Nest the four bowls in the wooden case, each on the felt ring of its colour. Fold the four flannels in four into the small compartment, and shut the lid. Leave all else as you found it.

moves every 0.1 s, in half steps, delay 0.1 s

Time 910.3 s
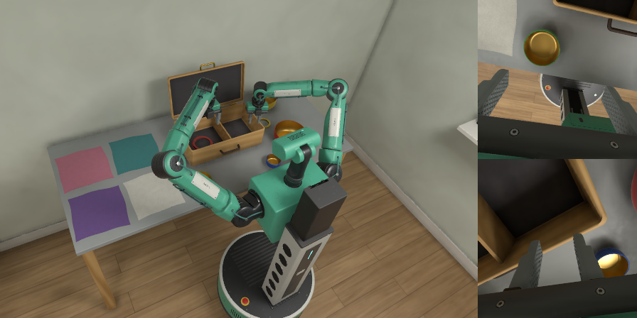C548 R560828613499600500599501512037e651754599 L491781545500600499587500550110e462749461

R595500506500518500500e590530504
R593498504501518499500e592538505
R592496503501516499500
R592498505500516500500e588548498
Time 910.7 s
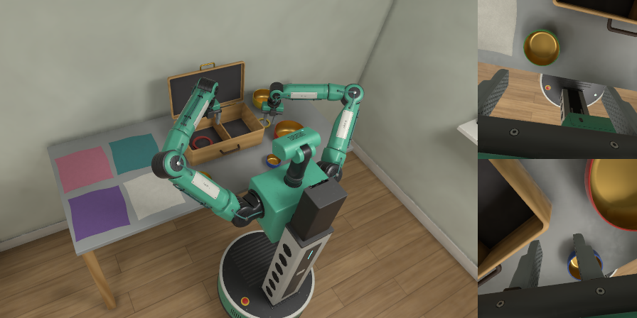C548 R581828614499600501600501499037e673762599 L491781546500600499587500550110e462749461

R593500504499518499503e588556495
R593500504499518499500e585554490
R590498504500516500500e584562488
R592500503500516500500e580566484
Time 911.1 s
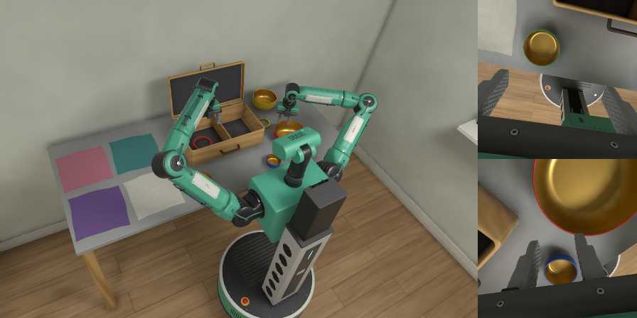C548 R598828615499600500599501488040e688771598 L491781546500600499587500550110e462749461

R592508505501516499500e575562475
R589516505501514499500e571562471
R585524504499510499500e565566470
R576534503499506499500e556566473
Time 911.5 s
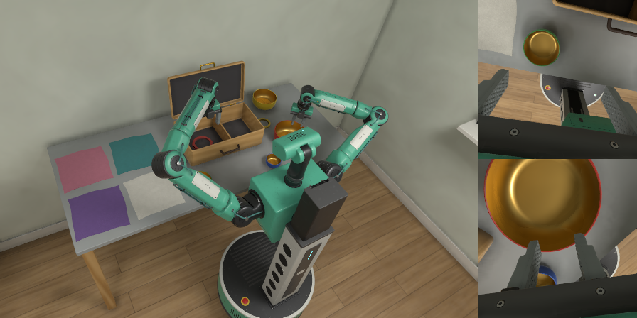C548 R621832617499600500597501476040e710790590 L491781546500600499587500550110e462749461

R564538504501504499500e545568478
R549536504e533562483
R537530502e523550487
R524520500e515528489
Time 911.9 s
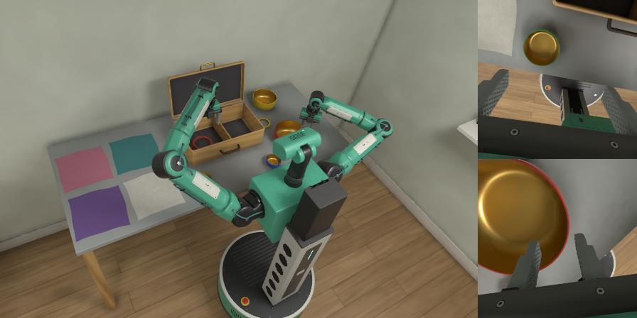C548 R632840618499600500597501474040e718804586 L491781546500600499587500550110e462749461

R516512499
R507504499
hold
hold
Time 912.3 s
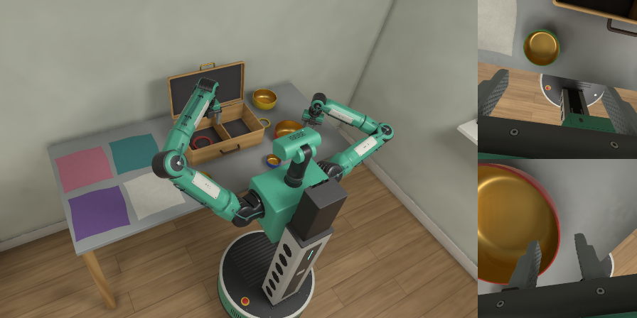C548 R635842618500600500597500474040e719806585 L491781546500600499587500550110e462749461

hold
hold
R499498496
hold
R497496497
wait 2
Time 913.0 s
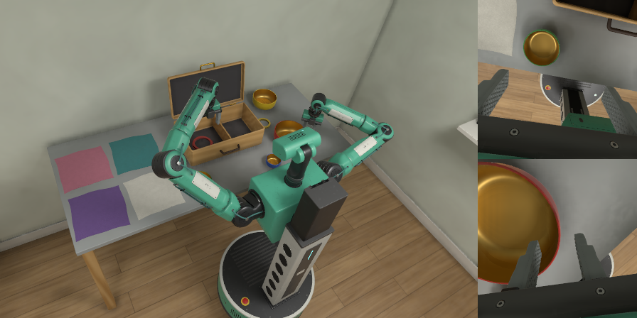C548 R634842618500600500597500475040e719806585 L491781546500600499587500550110e462749461

hold
R501502499
R501508499500500500497
R503516497
R504522499500500500495
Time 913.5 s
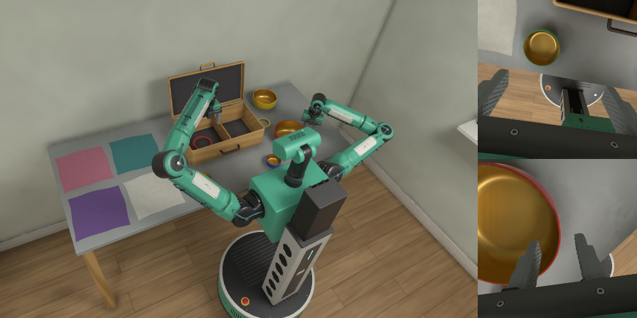C548 R634843618500600500597500475037e720807585 L491781546500600499587500550110e462749461

R504530502
R504538502500500500496
R501542499
R501540499
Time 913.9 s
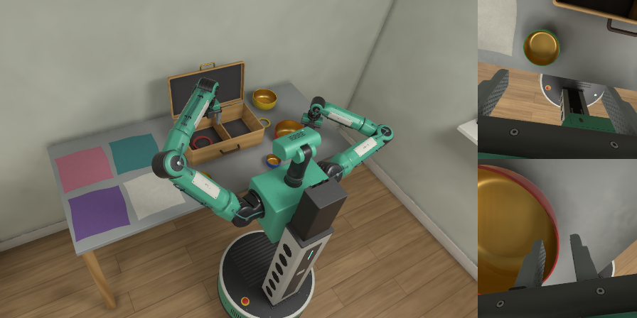C548 R635851618500600500597500474030e721810584 L491781546500600499587500550110e462749461

R501534499
R500526497
R499516499
R499508499500502500497
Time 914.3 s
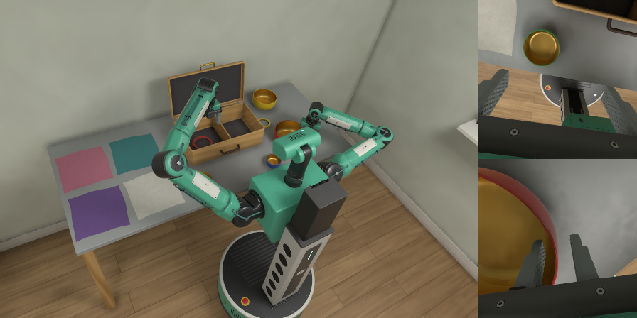C548 R636858618500600500597500475030e721812583 L491781546500600499587500550110e462749461

R500504497500500500497
R500500497
hold
hold
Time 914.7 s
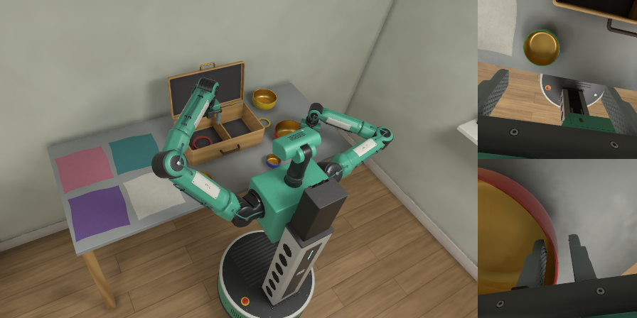C548 R635859618500600500597500475027e721812583 L491781546500600499587500550110e462749461

hold
hold
R499498499500502500473
hold
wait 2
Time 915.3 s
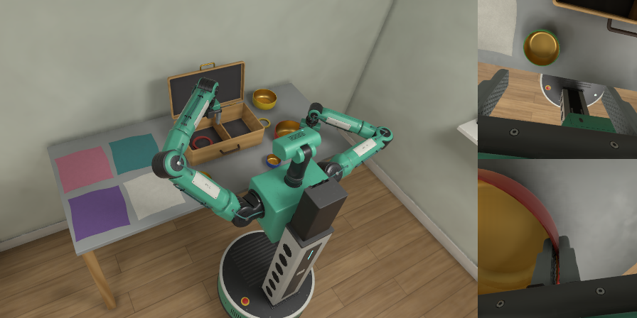C548 R635859619499600500596501473005e721812583 L491781546500600499587501550110e462749461

R502498496501498499500
hold
hold
R500494497
R500492497
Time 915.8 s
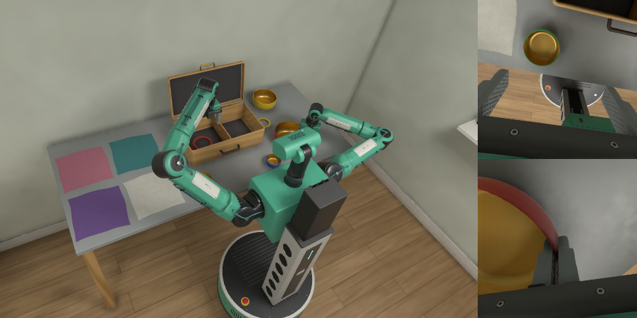C548 R635859618499600500596501473004e721813583 L491781546500600499587501550110e462749461

R500484497
R500476497
R499468499
R497462497
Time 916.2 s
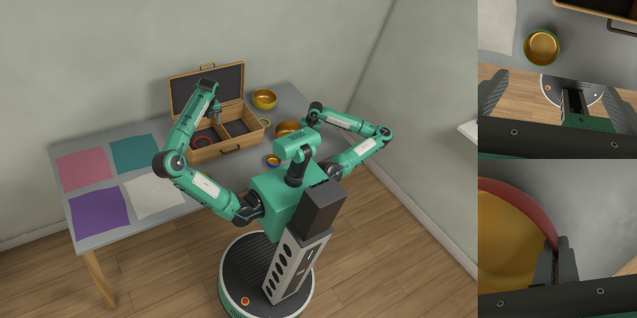C548 R636856618502600499597498474004e720811584 L491781546500600499587501550110e462749461

R500452497
R499448499
R497454497
R497462497
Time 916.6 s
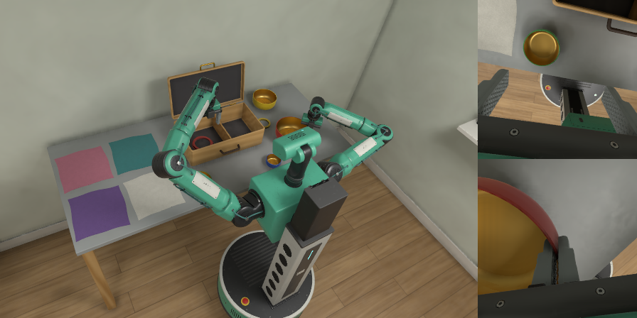C548 R636847618502600500597498474004e720809585 L491781546500600499587501550110e462749461

R499468499
R497472497
R497480497
R499486499
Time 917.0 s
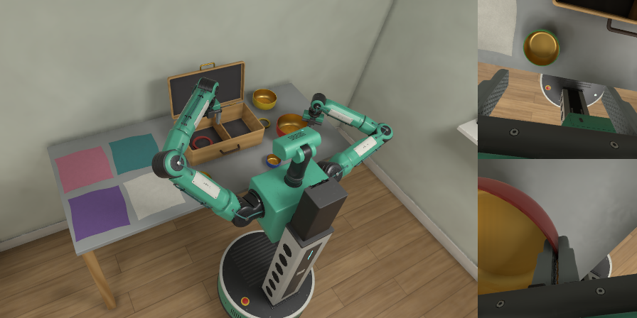C548 R636842618502600500597498474004e719807585 L491781546500600499587501550110e462749461

R500490497
hold
R497492497501500507500
hold
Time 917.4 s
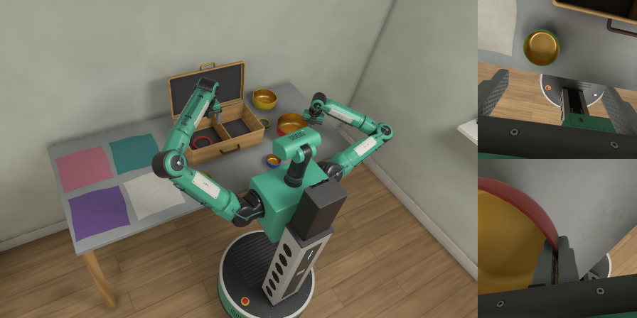C548 R636842618501600500597499474004e719808585 L491781546500600499587501550110e462749461

hold
R497490497
R497484497503500506500
R496474496
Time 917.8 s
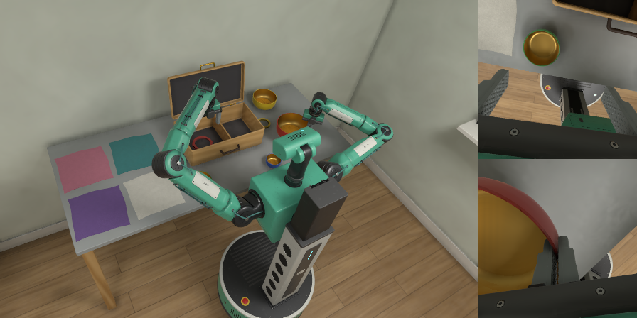C548 R635841618500600500597500474004e719808585 L491781546500600499587501550110e462749461

R495466494
R492458497
R489450497
R485442495
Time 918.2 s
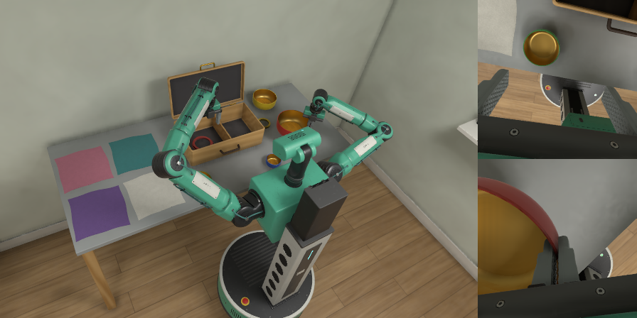C548 R634833618500600500597500474004e718804586 L491781546500600499587501550110e462749461

R478438493
R464436490e467446517
R450440489
R438450489
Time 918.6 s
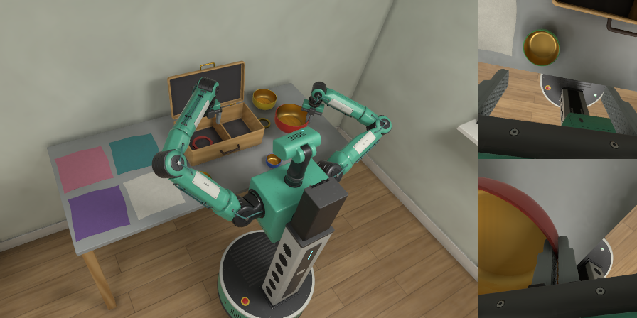C548 R627821617500600500597500474004e712793590 L491781546500600499587501550110e462749461

R431466487500500506500
R427478485
R424486485e442450523
R423492487e441452521
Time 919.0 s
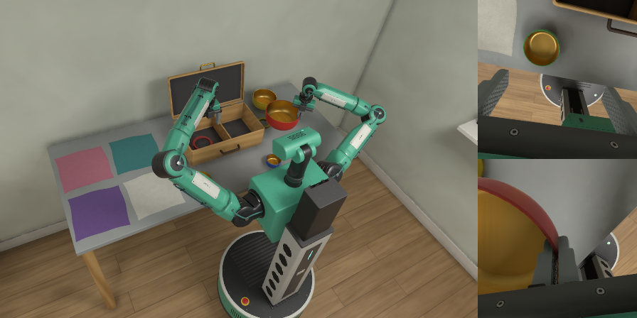C548 R613817615499600499596500474004e703785594 L491781546500600499587501550110e462749461

R423494487503500506500e440462523
R424494485501498507500e440466520
R426494487
R426494487501500507500
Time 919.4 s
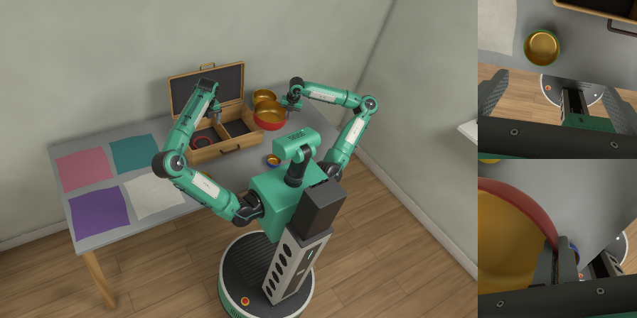C548 R594817612499600500597501474004e686774600 L491781546500600499587501550110e462749461

R424494485
R423492487e429470514
R426494487e429472511
R426494487e429478511
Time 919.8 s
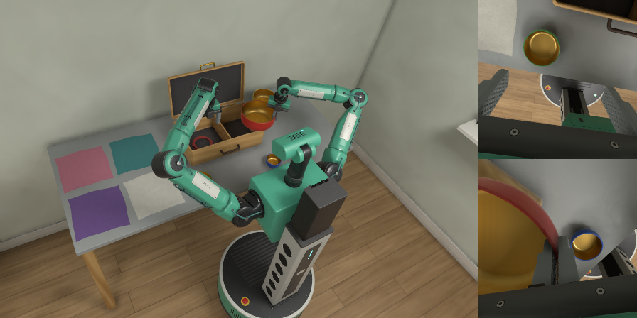C548 R577817610499600500597501474004e671767603 L491781546500600499587500550110e462749461

R426492487501500507500e429484511
R426494487e426484508
R426494487501500507500e426486505
R426492487e425488504
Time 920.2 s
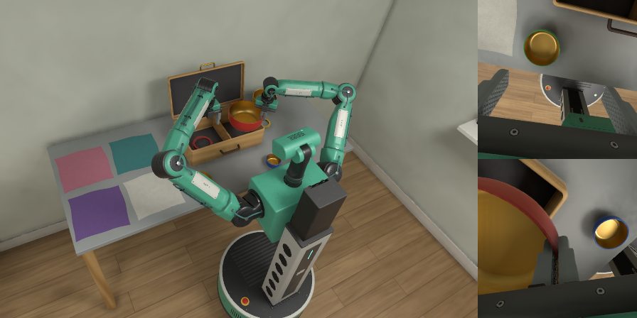C548 R561817607498600500597502474004e655763605 L491781546500600499587500550110e462749461

R427492488e426492502
R427494488501500507500e426494500
R426494487e425496498
R426492487e424498497
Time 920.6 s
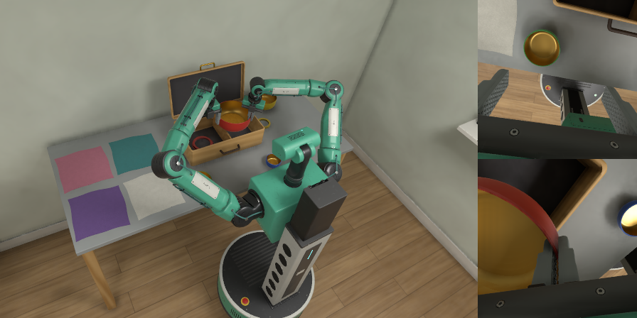C548 R544817605497600500597503474004e639761604 L491781546500600499587500550110e462749461

R427492488e425500495
R427494488501500507500e427504494
R427494488e425504490
R427494488e426506487
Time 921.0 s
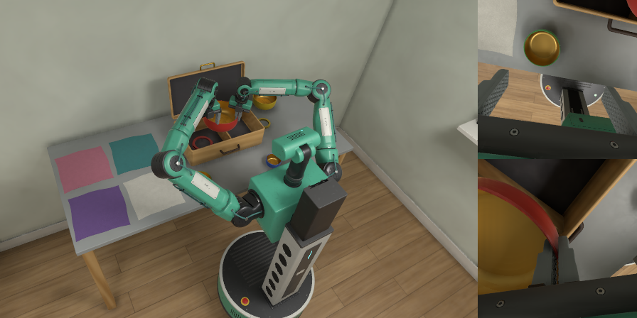C548 R529817603497600500596503474004e626761603 L491781545500600499587500550110e462749461

R428498487501500507500e427510488
R433512489e434514490
R442528490
R465548494
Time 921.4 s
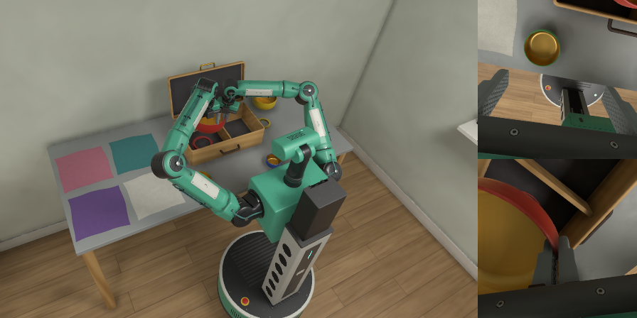C548 R512821600496600500596504474004e608764600 L490781545500600499587500550110e462749461

R485560498
R497564500
R501558499
R501550499e494520511
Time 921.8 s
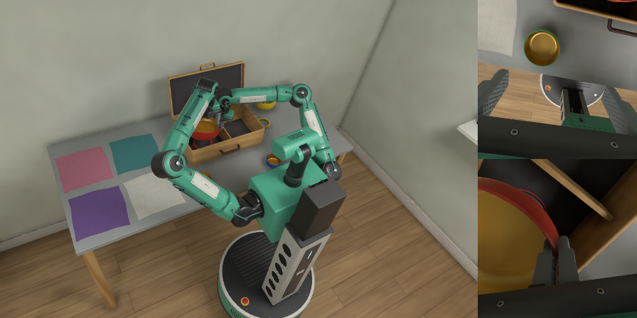C548 R509836600496600500596504474004e605770602 L491781546500600499587500550110e462749461

R501540499e494516508
R501530499e494516508
R503522500e497514508
R503514500e498512507
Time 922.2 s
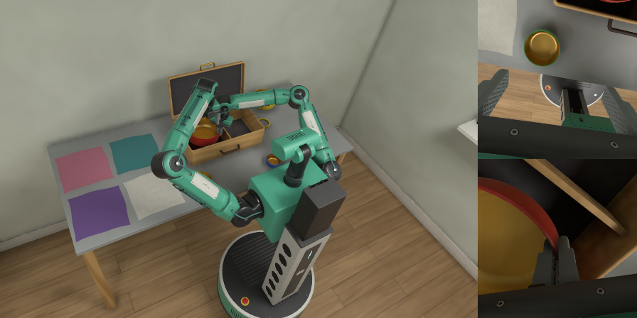C548 R509844600496600500596504474004e603773604 L491781545500600499587500550110e462749461

R503506500e497508506
Re500502503
R501494499501500507500
hold
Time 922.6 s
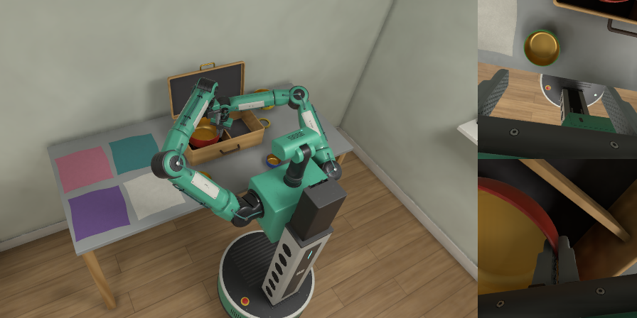C548 R509846600495600500596504474004e604773604 L491781545500600499587500550110e462749461

hold
R501492499
hold
R503492500
hold
R503492500
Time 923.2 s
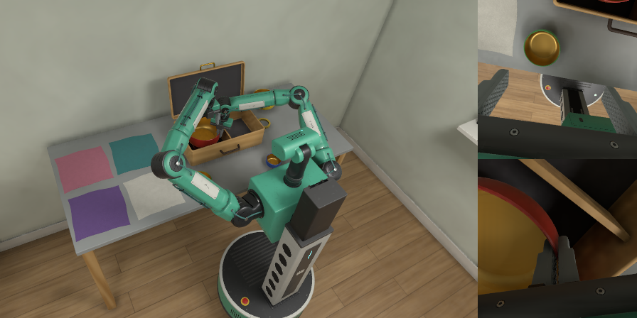C548 R509846600495600500596505474004e604773604 L491781545500600499587500550110e462749461

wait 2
R501494499
R501496499
R501500499
R501504499501500504500
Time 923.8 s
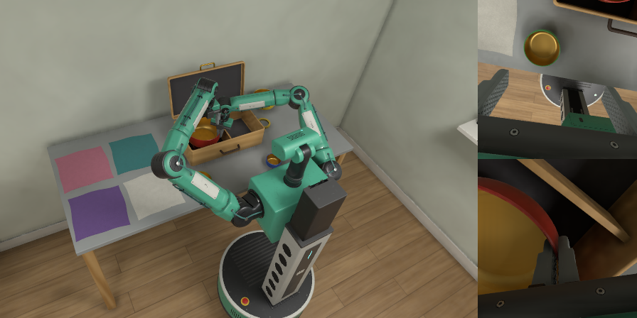C548 R509847600495600500596505474004e604773604 L491781545500600499587500550110e462749461

R503504500
R503504500501500501500
R503504500
R501504499
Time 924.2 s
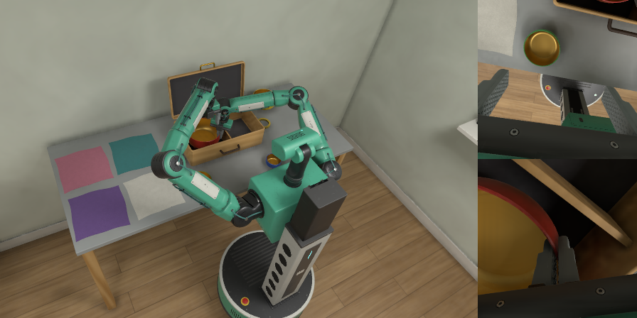C548 R510849600497600500596503474004e603775604 L491781545500600499587500550110e462749461

R501504499
R501504499
R501504499
R501504499
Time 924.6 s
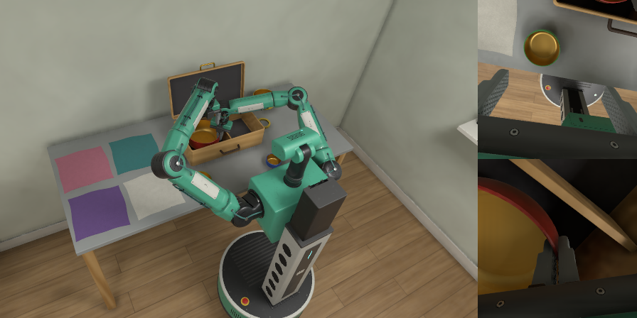C548 R510852600497600500596503474004e603776605 L491781545500600499587500550110e462749461

R501504499
R501504499501500504500
R501504499
R503504500
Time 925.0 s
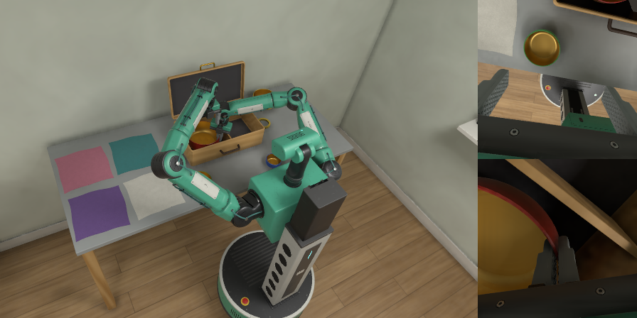C548 R510855600497600500597503474004e602777605 L491781545500600499587500550110e462749461

R501502501
R501502501
R501494499
hold
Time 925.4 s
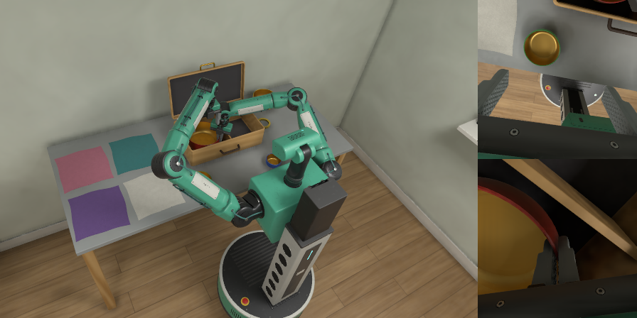C548 R510855600497600501596503474004e602777606 L491781545500600499587500550110e462749461

hold
hold
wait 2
R500494500
R500500500500500500510
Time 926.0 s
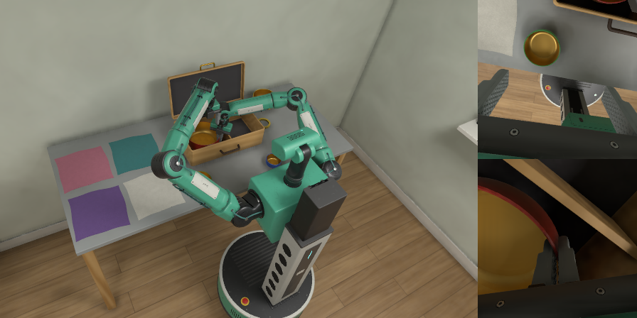C548 R510855600497600501596503474004e602777605 L491781545500600499587500550110e462749461

R500500500500500500508
hold
hold
R503500500499500501512
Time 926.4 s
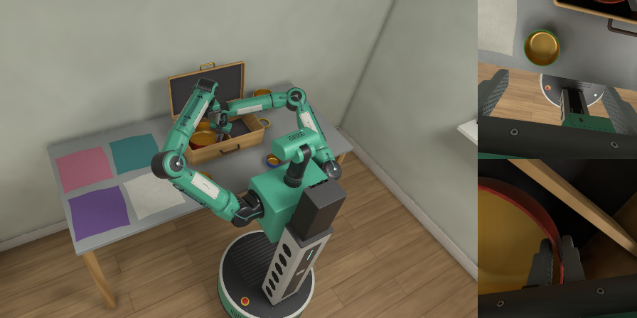C548 R509855600498600501597502474012e601777605 L491781545500600499587500550110e462749461

hold
R504498499
hold
hold
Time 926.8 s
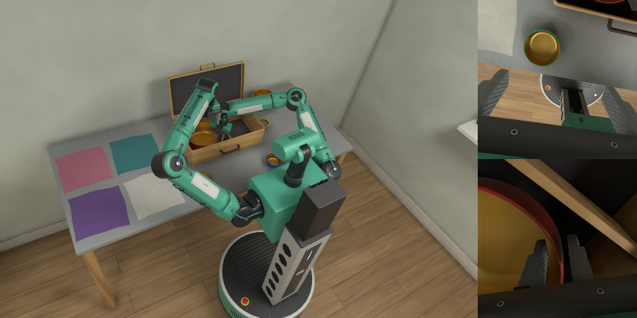C548 R510855600497600500596503474024e602778606 L491781545500600499587500550110e462749461

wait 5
R503500500
hold
hold
hold
R503490500
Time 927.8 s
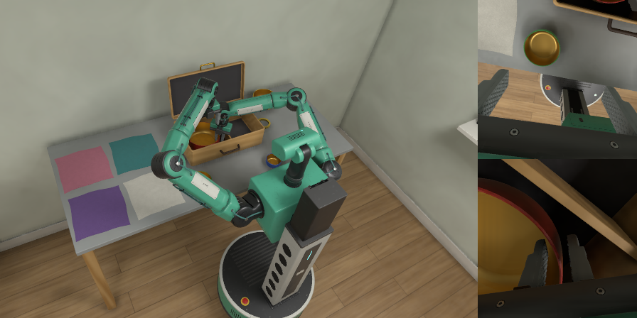C548 R510855600497600500596503474024e602778606 L491781545500600499587500550110e462749461

R504480499
R503466497
R501452499501500501505
R503436500501500499500
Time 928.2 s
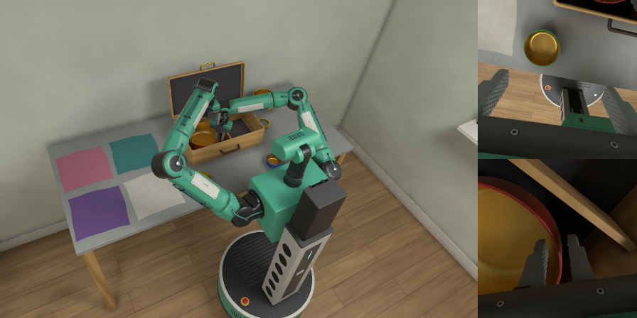C548 R510848600497600500596503474029e603775605 L491781545500600499587500550110e462749461

R507424502500500497510
R514416506500500497500e509468486
R525418515499500496510e516468488
R545438532e534480501
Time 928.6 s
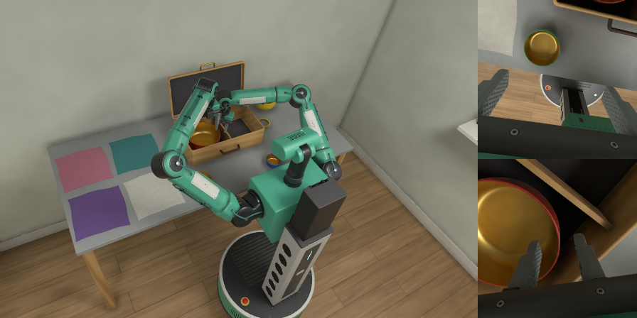C548 R512831602499600500597501474049e606768602 L491781545500600499587500550110e462749461

R563466548499500499508e556494517
R574486560e565502524
R577496560500498500508
R575498558
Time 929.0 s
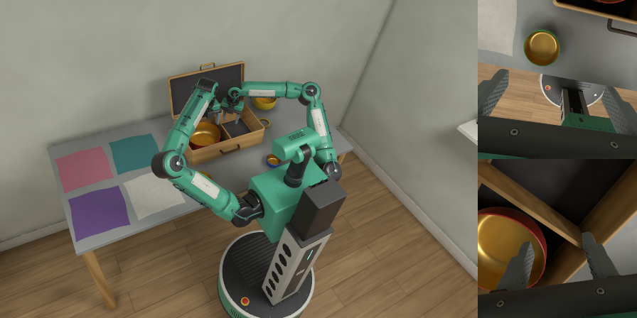C548 R527827614500600499597500474065e620767606 L491781546500600499587500550110e462749461

R575498558501500499508
R575498558e562508514
R574498560500500500508e562508511
R574498560e559512511
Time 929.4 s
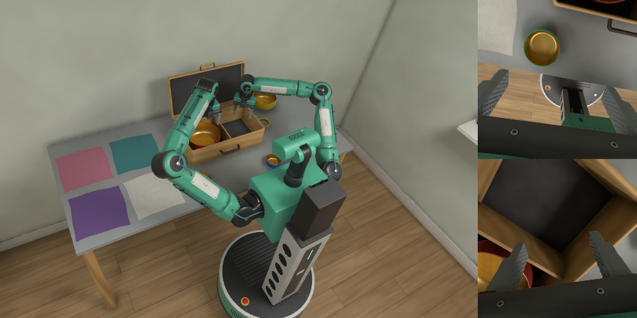C548 R543827627500600499597500475081e635769610 L491781545500600499587500550110e462749461

R575500558501500499508
R575500558
R574498557500500500508
R572500558e549516504
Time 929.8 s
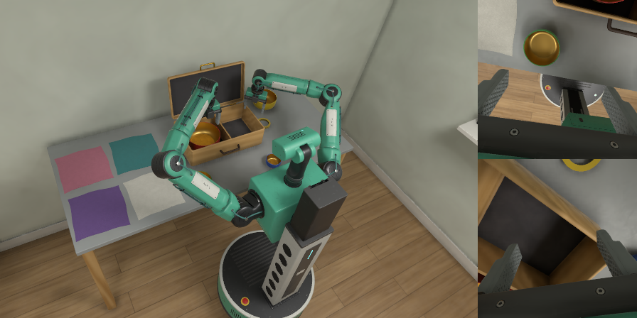C548 R559827640500600499597500475097e649773612 L491781545500600499587500550110e462749461

R572506558500502500506e545514502
R567524552
R557544545501500499500
R538562530
